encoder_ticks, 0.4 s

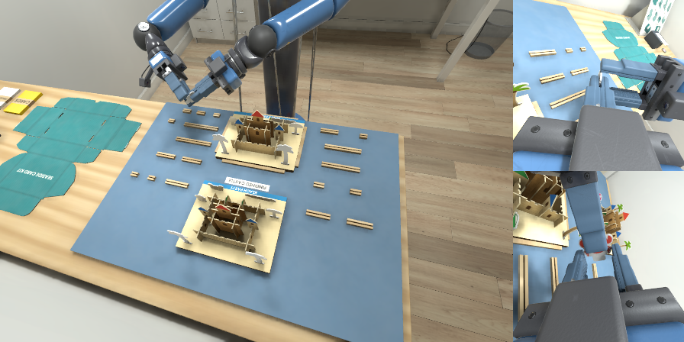R joints 19 -18 102 70 -67 -155, 440 -135 994, 62 71 -35, 50 -1 87, 38. L joints -38 -12 99 32 -20 -12, 432 -110 998, 61 -71 -35, -62 -71 34, 2. Torso joints 832. Base. Camera 868 227 1421, -48 -22 -85, -27 96 -9
2264,1842,3214,2847,1281,279,38,1616,1906,3172,2407,1819,1908,2,832,0,0,2048

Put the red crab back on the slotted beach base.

2264,1843,3213,2848,1282,279,54,1616,1906,3172,2407,1819,1907,0,832,0,0,2048
